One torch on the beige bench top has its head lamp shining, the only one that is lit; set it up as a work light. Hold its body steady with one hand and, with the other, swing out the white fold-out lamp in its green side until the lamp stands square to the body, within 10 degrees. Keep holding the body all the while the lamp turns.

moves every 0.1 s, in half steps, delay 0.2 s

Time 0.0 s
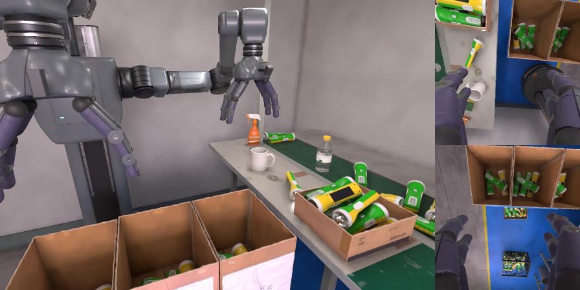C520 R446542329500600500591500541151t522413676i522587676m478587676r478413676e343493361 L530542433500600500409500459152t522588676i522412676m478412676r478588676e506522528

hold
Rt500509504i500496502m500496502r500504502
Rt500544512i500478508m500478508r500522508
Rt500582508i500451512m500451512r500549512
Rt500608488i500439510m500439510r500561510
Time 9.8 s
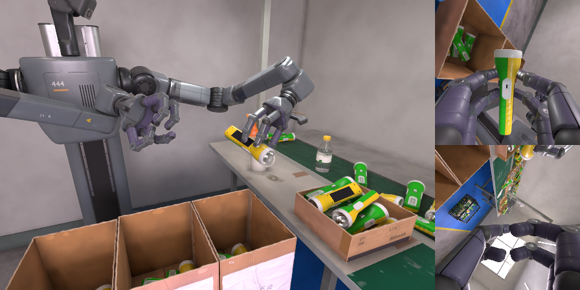C520 R477541383578513439540415533000t500500676i522514630m478514630r478487630e347509359 L527556404435554446478419446029t522523675i522475676m478478675r478519675e505541523

R541492549489494441500e581554534 L459444441514476544500
R534488545495494444500e572550539 L459446447515480540500e502488498
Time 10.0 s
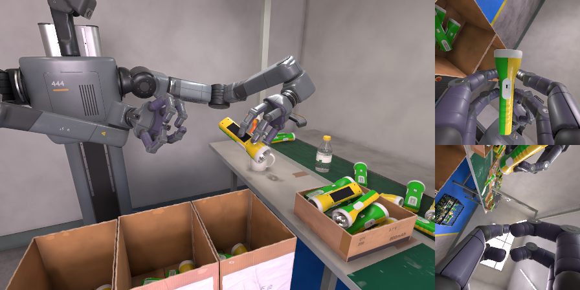C520 R484540391579487440515409540000t500500676i522513630m478514630r478487630e357515362 L521549394430542442502420440029t522523675i522475676m478478675r478519675e507537521

R521488537496494456500e555540533 L467454459512484531500e505482497
R513492525498496469500e536528523 L477468473508490522500e504480499
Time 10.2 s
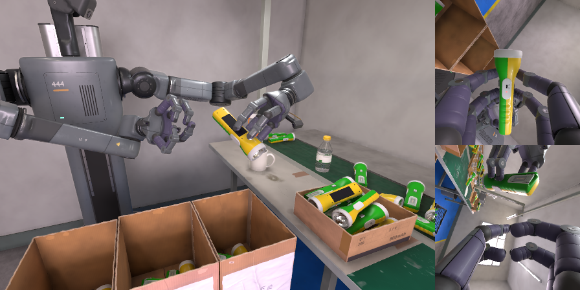C520 R487538395577473442499409541000t500500676i522513630m478514630r478487630e365520366 L518544390430537439515424437029t522523675i522475676m478478675r478519675e508535520

R506494511499498484500 L487482485504494511500
hold
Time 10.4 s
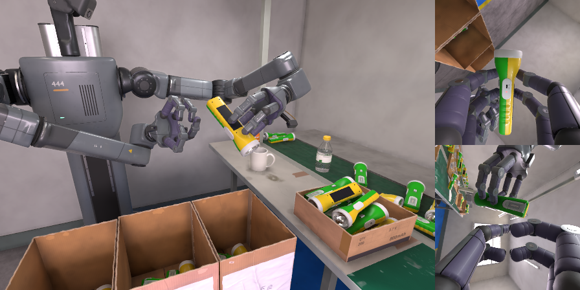C520 R489537399572459444483411542000t500500676i522513630m478514630r478487630e369524369 L514539385429532437527429434029t522523675i522475676m478478675r478519675e508532520

R500498500
hold
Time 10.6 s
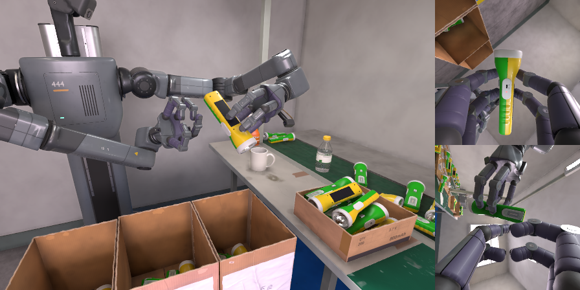C520 R489537400572458444481411542000t500500676i522513630m478514630r478487630e370524369 L513538385429531437528430434029t522523675i522475676m478478675r478519675e508532520

R502500500
R515504499 Lr500469485
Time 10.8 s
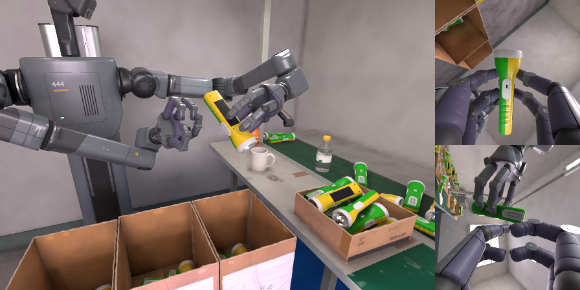C520 R489537400572458444481411542000t500500676i522513630m478514630r478487630e370524369 L513538385429531436528430434029t522523675i522475676m478478675r478519675e508532520

R529508496498500500500
R542508494
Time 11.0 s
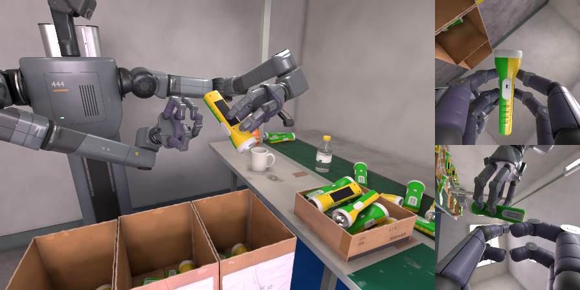C520 R490537400572458444481411542000t500500676i522513630m478514630r478487630e371525370 L513538385429531436528430435029t522523675i522475676m478478675r478519675e508532520

R549506491498502500500e526506522
R540498485e521496516
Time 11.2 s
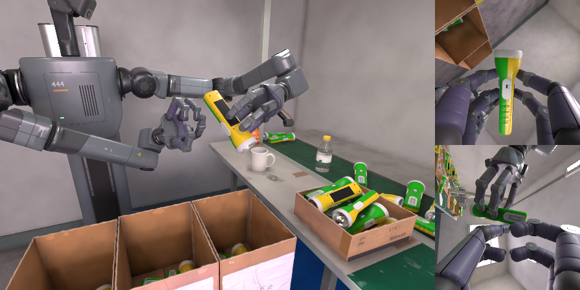C520 R494538399571457445481412543000t500500676i522513630m478514630r478487630e373526372 L513538385429531436528430435029t522523675i522475676m478478675r478519675e508532520

R526492483
R513490484500498502500
